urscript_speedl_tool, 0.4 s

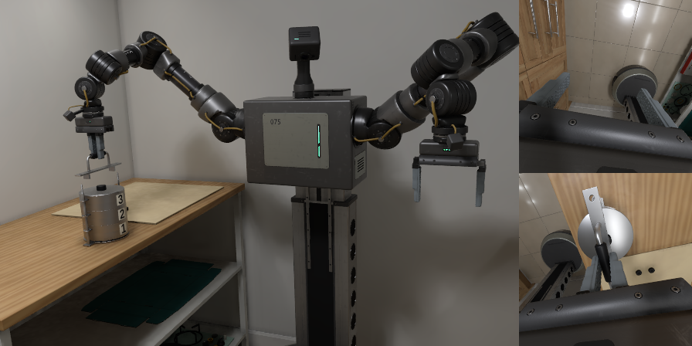R -521 248 1547, 0 100 0, -93 0 38, 15. L 382 286 1013, 0 100 0, -89 0 45, 110. Base. Camera 1368, -1 21 98, 100 4 0

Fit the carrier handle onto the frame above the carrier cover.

speedl(in_tool([0.001, -0.001, 0.042, 0.00, 0.00, -0.02]), a=5) # right
rq_move(255) # right
speedl(in_tool([0.000, 0.000, 0.000, 0.00, 0.00, 0.00]), a=5) # left
rq_move(0) # left
set_base([0.000, 0.000, 0.000])
